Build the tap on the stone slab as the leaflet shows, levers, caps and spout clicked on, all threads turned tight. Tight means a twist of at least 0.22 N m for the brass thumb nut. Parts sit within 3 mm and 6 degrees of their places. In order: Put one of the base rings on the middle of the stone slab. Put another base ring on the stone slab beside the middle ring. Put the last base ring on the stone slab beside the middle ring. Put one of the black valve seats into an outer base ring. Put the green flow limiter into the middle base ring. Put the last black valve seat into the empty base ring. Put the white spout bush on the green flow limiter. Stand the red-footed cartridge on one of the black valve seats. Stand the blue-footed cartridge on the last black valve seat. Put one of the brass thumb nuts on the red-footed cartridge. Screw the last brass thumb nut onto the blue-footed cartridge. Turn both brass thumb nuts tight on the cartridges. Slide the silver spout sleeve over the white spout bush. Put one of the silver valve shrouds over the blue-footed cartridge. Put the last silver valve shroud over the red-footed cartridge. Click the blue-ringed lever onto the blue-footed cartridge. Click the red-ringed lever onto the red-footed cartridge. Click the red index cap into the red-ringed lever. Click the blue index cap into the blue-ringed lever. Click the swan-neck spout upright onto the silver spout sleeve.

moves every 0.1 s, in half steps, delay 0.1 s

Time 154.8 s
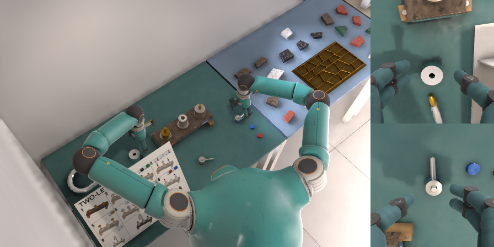C558 R571869493500600500566500425050t500466646i512533647m488533647e636797458 L454863444500600500547500412062t500540645i512461646m488461646e425777380

L481522485
L493512496
hold
hold
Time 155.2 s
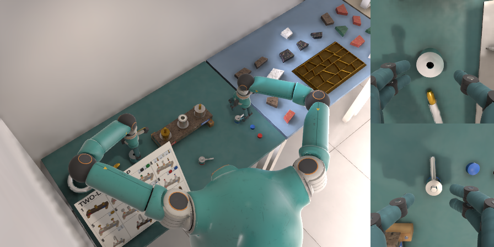C558 R571869493500600500566500425050t500466646i512533647m488533647e635797458 L450867441500600500547500412062t500540645i512461646m488461646e425778378

hold
L499526502t500495500i500505500m500505500
L496550502
L497550501t500495500i500505500m500505500
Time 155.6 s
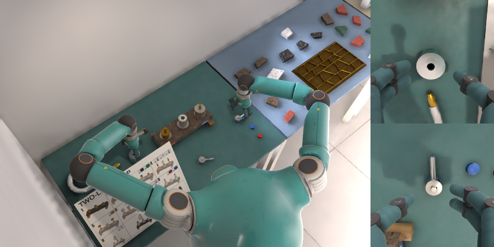C558 R571869493500600500566500425050t500466646i512533647m488533647e635797458 L449873441500600500547500412056t500537645i512464646m488464646e425780380

L499536502t500495500i500505500m500505500
L500520500t500495500i500505500m500505500
Lt500495500i500505500m500505500
Lt500495500i500505500m500505500
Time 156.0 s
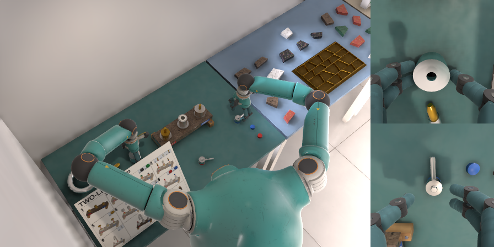C558 R571869493500600500566500425050t500466646i512533647m488533647e635797458 L449878441500600500547500412045t500532645i512469647m488469646e425783381

Lt500501500i500500501m500505500
Lt500497500i500502500m500502500
Lt500490498i500507498m500505499
Lt500484496i500511497m500509498
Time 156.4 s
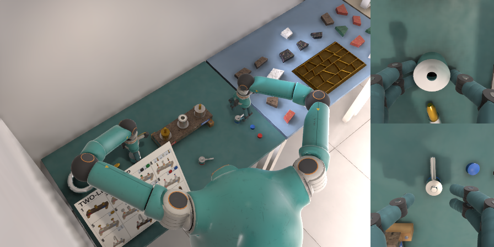C558 R571869493500600500566500425050t500466646i512533647m488533647e635797458 L449877441500600500547500412043t500531646i512470647m488471647e425783381

Lt500484495i500512497m500511497
Lt500484495i500513497m500512497
L502496501
L505482503m500512497
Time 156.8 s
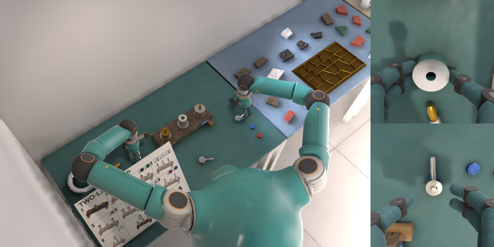C558 R571869493500600500566500425050t500466646i512533647m488533647e635797458 L449877441500600500547500412041t500529645i512470647m488471646e425783381

L514464509
L529442518
L543424525e514466519
L555416533
